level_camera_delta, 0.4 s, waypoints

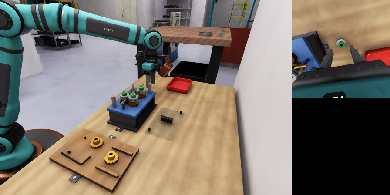R 24 339 748, 0 100 0, 42 0 91, 52. Camera 412, 0 49 87, 100 0 0

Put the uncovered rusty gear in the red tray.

R480410470501500500497
